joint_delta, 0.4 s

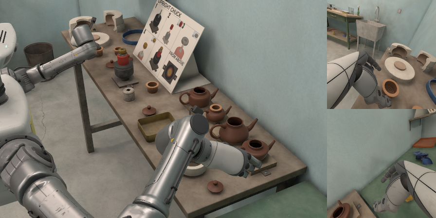R joints 40 94 -20 119 -124 71 -58, 612 -401 1033, 66 35 -67, 48 -88 1, 37, tips 13 14 134, 16 87 136, 7 47 80, -11 43 71. L joints 9 60 6 111 6 -111 137, 509 711 926, 61 41 -68, 58 -81 3, 55, tips 11 -2 134, 16 -100 136, 7 -47 80, -11 -44 71. Torso joints 577. Base. Camera 81 -1075 1766, 34 76 -56, 91 -42 -3

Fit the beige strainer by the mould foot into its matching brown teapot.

R500500500500500500500501t499500500i500500500m500500500r500500499 L510491481460489534506496t501497500i500503500m499500500r500501500 B500500500
